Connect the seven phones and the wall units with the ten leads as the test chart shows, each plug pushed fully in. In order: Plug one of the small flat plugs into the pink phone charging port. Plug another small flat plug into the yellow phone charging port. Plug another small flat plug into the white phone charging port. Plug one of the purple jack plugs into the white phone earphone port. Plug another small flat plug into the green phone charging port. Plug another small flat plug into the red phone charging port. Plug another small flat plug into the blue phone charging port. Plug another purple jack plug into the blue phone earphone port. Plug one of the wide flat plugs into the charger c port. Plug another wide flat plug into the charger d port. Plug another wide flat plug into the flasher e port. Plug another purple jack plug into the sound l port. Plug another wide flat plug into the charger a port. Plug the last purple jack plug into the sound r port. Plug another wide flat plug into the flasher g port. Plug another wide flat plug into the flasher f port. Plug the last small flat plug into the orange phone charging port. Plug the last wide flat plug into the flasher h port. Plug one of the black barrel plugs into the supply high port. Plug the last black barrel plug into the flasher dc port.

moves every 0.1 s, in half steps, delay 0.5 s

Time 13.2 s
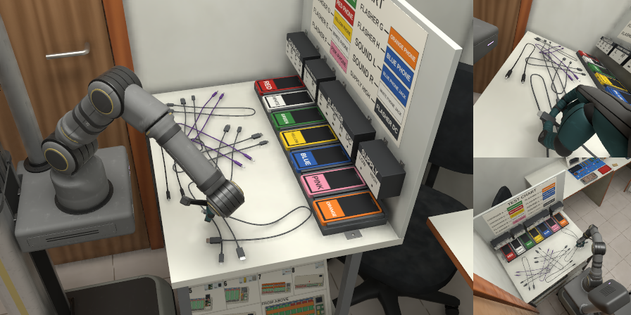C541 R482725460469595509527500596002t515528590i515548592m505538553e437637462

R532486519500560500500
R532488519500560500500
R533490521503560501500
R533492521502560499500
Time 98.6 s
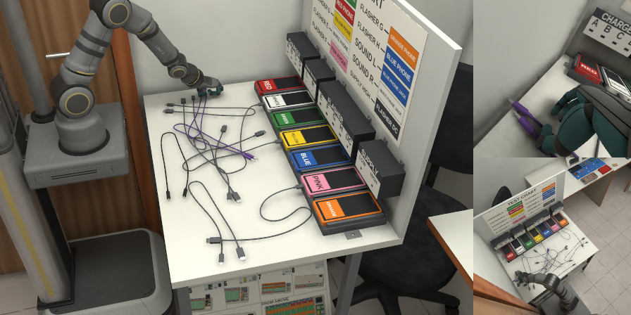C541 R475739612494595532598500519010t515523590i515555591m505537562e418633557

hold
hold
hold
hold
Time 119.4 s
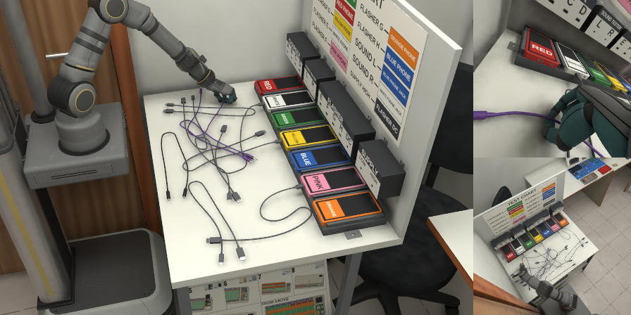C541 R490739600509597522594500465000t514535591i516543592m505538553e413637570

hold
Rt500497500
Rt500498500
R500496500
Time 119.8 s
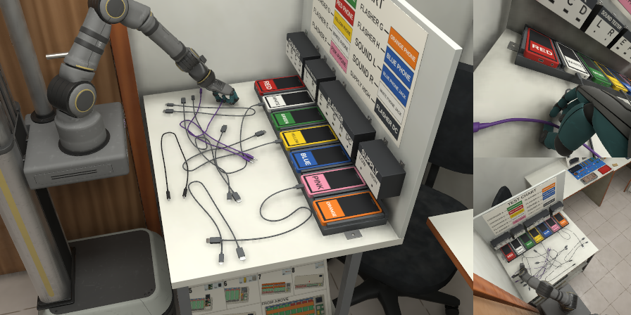C541 R490739600509597522594500465005t514527591i515553592m506536560e413637570

R500488500
R501476502502500499500t500501500
R503466507506498498500
R504464515510498498500t500502500
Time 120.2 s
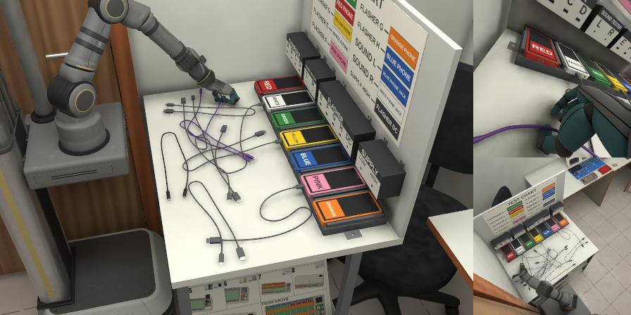C541 R490739600509597522594500465011t514522591i515555592m506537562e413637570

R506474519514498496500
R506486519514498496500
R504496514
hold
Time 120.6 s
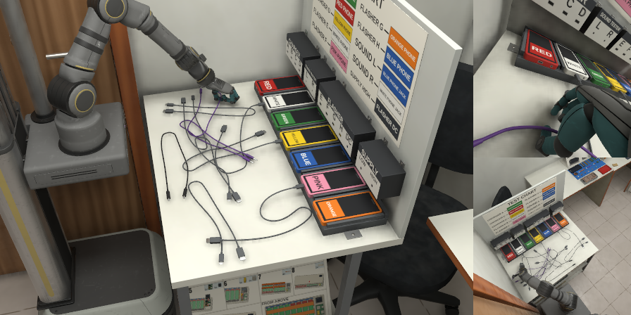C541 R490737601509597523594500465012t514522591i515555592m506537562e413636569

hold
hold
hold
hold
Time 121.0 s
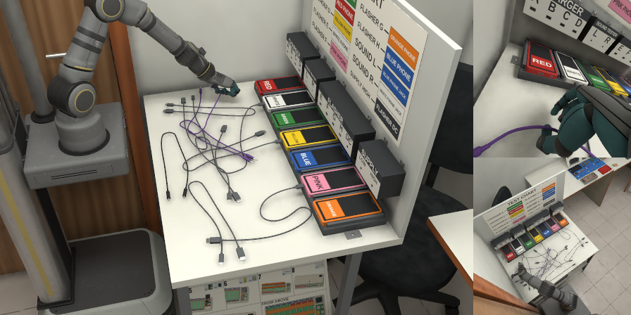C541 R490733604510595529594500466010t514523591i515555592m506537562e411635567

hold
hold
hold
hold
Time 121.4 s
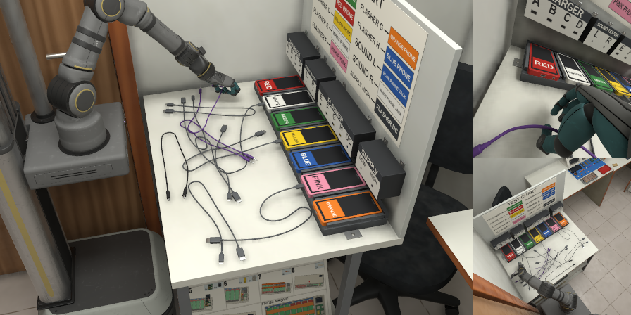C541 R491733605511595531594500467010t514523591i515555592m506537562e411635568

hold
hold
hold
hold
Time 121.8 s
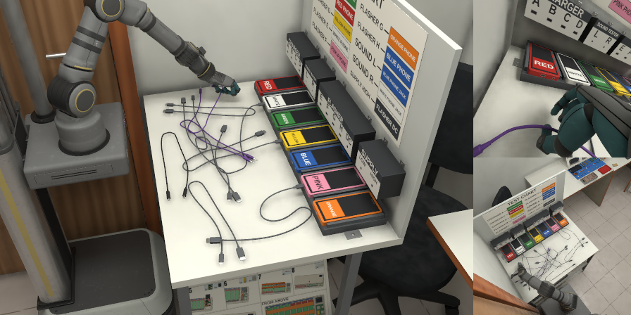C541 R491733605511595531594500467010t514523591i515555592m506537562e411635568

hold
hold
hold
hold
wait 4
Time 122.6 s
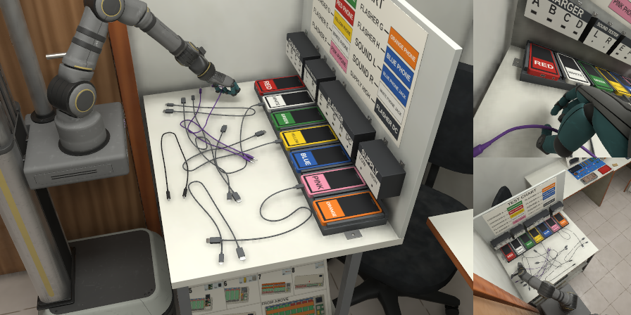C541 R491733605511595531594500467010t514523591i515555592m506537562e411635568

hold
hold
hold
hold
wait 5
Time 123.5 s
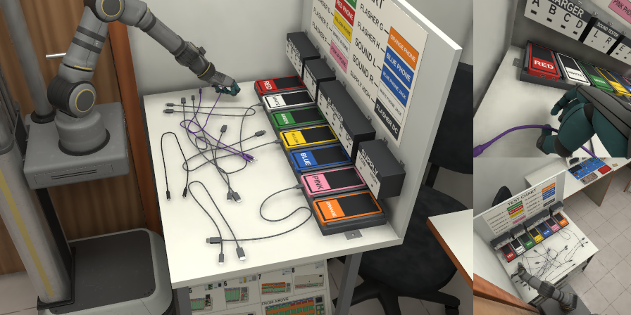C541 R491733605511595531594500467010t514523591i515555592m506537562e411635568

hold
hold
hold
hold
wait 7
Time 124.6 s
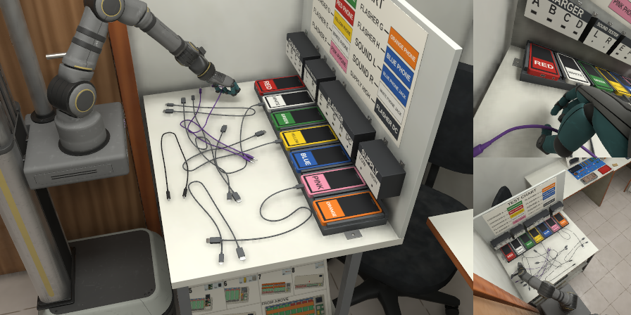C541 R491733605511595531594500467010t514523591i515555592m506537562e411635568

hold
hold
hold
hold
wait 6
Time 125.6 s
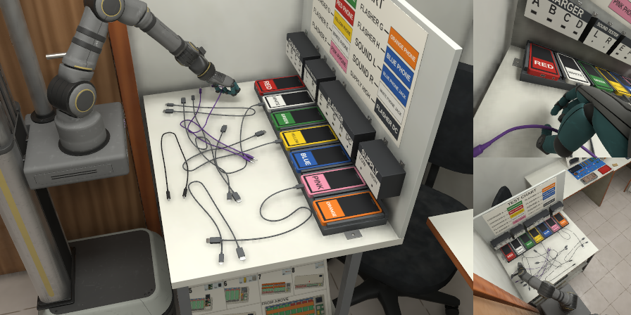C541 R491733605511595531594500467010t514523591i515555592m506537562e411635568

hold
hold
hold
hold
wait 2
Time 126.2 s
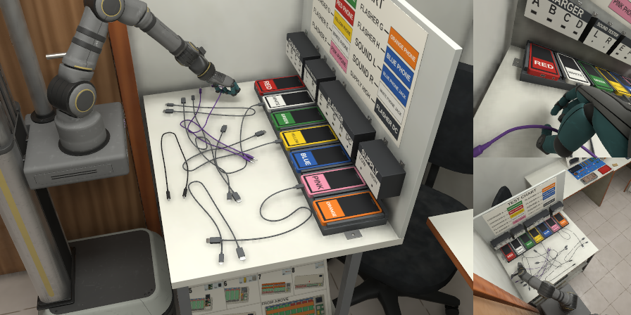C541 R491733605511595531594500467010t514523591i515555592m506537562e411635568

hold
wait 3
Ri500499500
Rt501504500i501495500
hold
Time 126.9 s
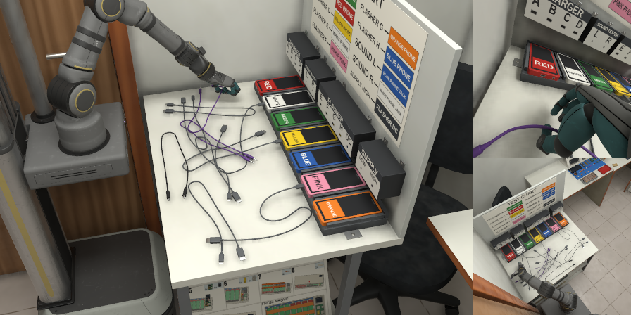C541 R491733605511595531594500467010t514523591i515555592m506537562e411635568

Rt500504500i500495500
Ri500497500
Rt500502500
Rt500502500
Rt500499499i500498499
Rt501503498i501495498m500500499
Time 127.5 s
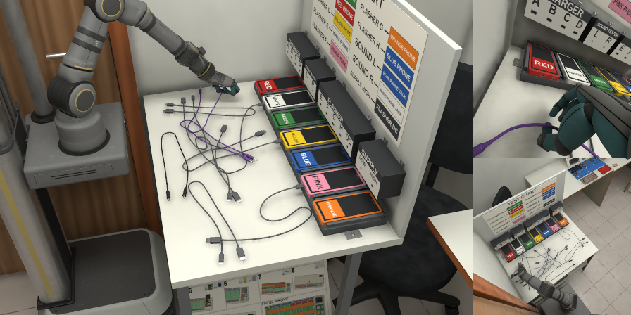C541 R491733605511595531594500467005t515526591i515551592m506537562e411635568

R504502489494494501500t500501499i500499499m499500500
R510506474486488504500t500501500i500502500
R520510455483476505500
R526514439488466503500e515500489
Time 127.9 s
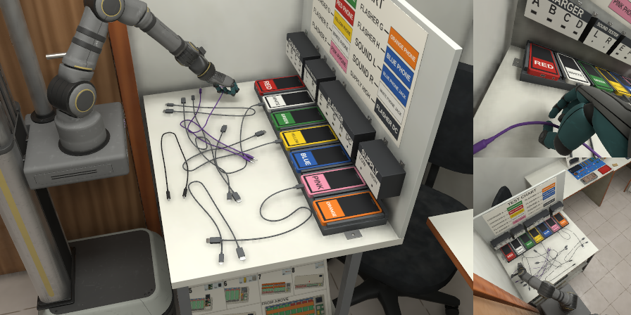C541 R491733605511595531594500467001t515529591i515549592m506537562e411635568

R526518430494458502500e500512520
R524520429498454501500e493524544
R519516437501458502500e502528540
R517510454502466499500
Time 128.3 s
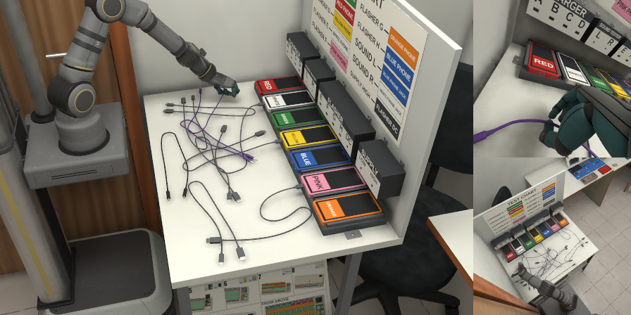C541 R492734601507596525596500473000t515530590i516548591m505537562e413635566

R512506471502478499500
R506504484
hold
hold
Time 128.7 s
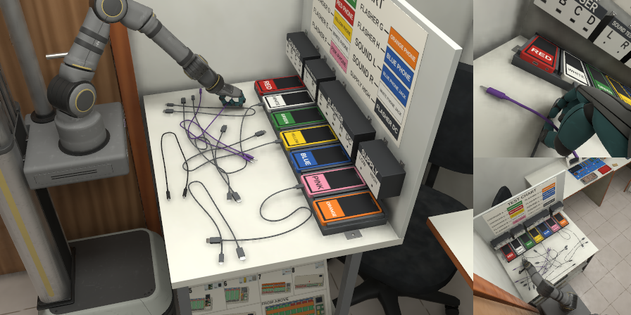C541 R495737591501597524600501495000t515530590i516549591m505537562e413637569

hold
Rt500499501i499501501
Rt500493500i499507500
Rt499488501i498512500
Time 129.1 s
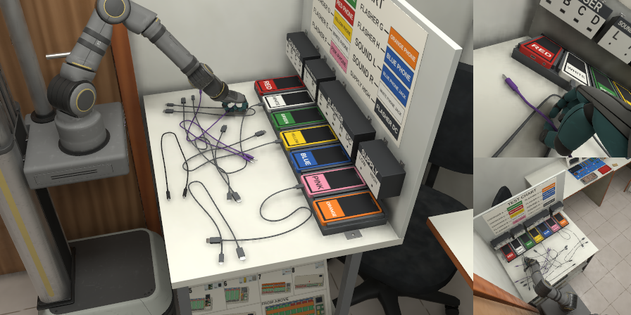C541 R497738586498597524600500508000t515530590i516549591m505537562e415640571

Rt499485501i498516500
Rt498485501i498515500
Ri499510500m501500500
Rt499494500
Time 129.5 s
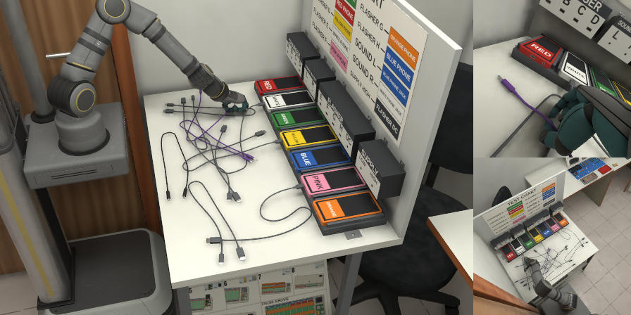C541 R497738586498597524600500508001t515529590i515549592m505537562e415640571

hold
hold
R500496500i500501501
R500494500
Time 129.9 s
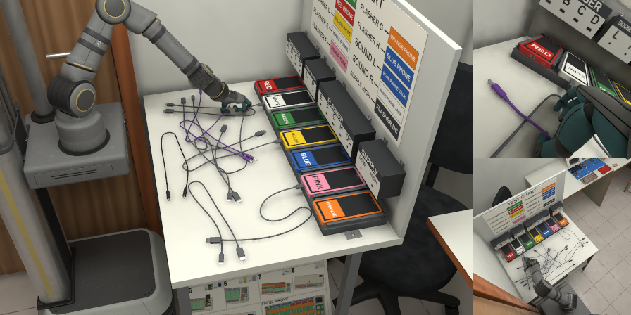C541 R497738586498597524600500508027t513512592i513567592m505537562e415640571

R500492500
hold
hold
hold
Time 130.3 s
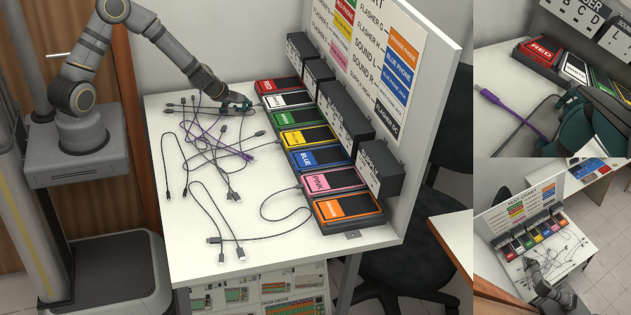C541 R497738586498597524600500508032t513509591i513570592m506537562e415640571

hold
hold
R501490497
R501474497
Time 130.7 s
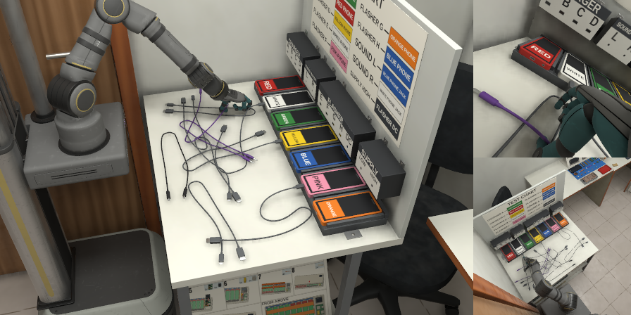C541 R497737586498597524600500508033t513508591i513571593m506537562e415639571

R501458497
R502450499
R502458499
R500474500
